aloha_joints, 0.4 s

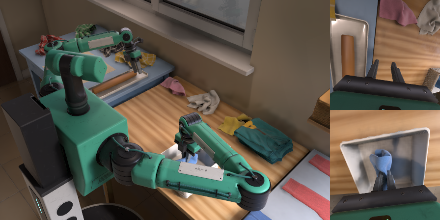R joints 91 62 -93 138 -90 85 -104, 384 -226 89, -1 6 -100, 1 -100 -6, 11. L joints 92 64 -84 95 104 -85 30, 608 365 169, 8 -30 -95, -4 -95 30, 36. Torso joints 509. Base. Camera -336 -861 1114, 54 57 -62, 73 -69 0
[1.612, 1.113, -1.471, 1.656, 1.814, -1.476, 0.524, 0.33, 1.588, 1.080, -1.630, 2.411, -1.577, 1.479, -1.819, 0.10, 0.509, 0.000, 0.000, 0.000]

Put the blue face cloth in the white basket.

[1.611, 1.112, -1.471, 1.655, 1.814, -1.476, 0.524, 0.33, 1.517, 1.197, -1.656, 2.404, -1.642, 1.397, -1.938, 0.00, 0.509, 0.000, 0.000, 0.000]
